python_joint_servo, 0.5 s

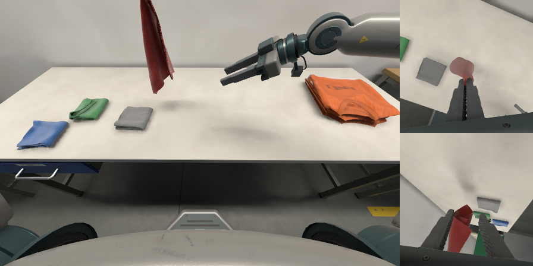R joints 120 55 -111 122 -70 30 -15, 583 -97 1038, 34 74 -57, -94 31 -15, 52. L joints 139 20 -114 68 126 -95 72, 657 150 1239, 21 0 -98, 48 -87 10, 3. Torso joints 570. Base. Head 0 52. Camera 130 -1 1288, 61 0 -79, 0 -100 0
right.servo_j([2.092, 0.962, -1.936, 2.130, -1.225, 0.522, -0.261])
right.gripper.move(0.052)
left.servo_j([2.432, 0.344, -1.988, 1.183, 2.192, -1.660, 1.250])
left.gripper.move(0.003)
torso.move(0.570)
base.move(0.000, 0.000, 0.000)
head.move(0.000, 0.907)

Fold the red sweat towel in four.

right.servo_j([2.154, 0.890, -2.068, 2.188, -1.675, 0.293, 0.415])
left.servo_j([2.422, 0.281, -2.028, 1.128, 2.222, -1.627, 1.507])
left.gripper.move(0.000)
